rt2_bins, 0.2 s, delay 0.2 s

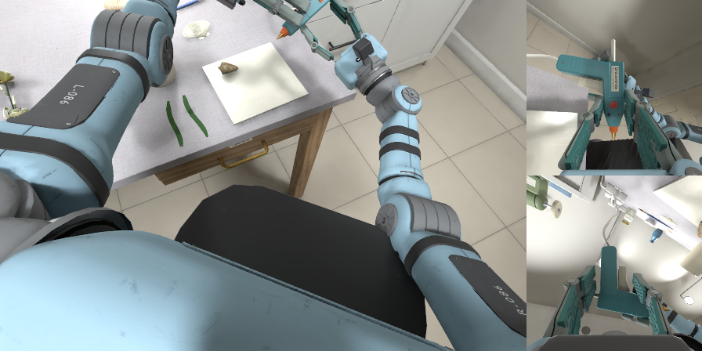R 608 100 916, 55 82 17, -69 56 -45, 60. L 563 149 946, 9 -90 -42, -54 -40 74, 32. Camera 78 22 1296, 40 15 -90, 36 -93 0

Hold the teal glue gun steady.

0 130 132 129 128 127 128 158 128 128 128 128 128 128 213
